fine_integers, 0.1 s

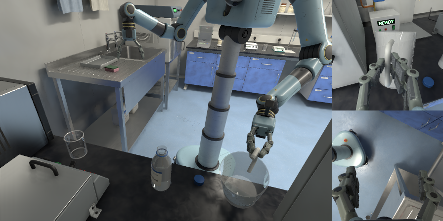R 531 -193 307, 7 21 -97, 94 -33 0, 104. L 396 527 181, 82 51 -28, 50 -86 -11, 10. Camera 845 735 557, -44 -74 -51, -87 49 4
53079,-19294,30717,-24405,-17350,-2740,10400,39592,52704,18067,-21834,-4923,-15908,1048

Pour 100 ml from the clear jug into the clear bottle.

53057,-19312,30698,-24405,-17347,-2739,10398,39434,52592,17625,-21728,-4928,-16042,0
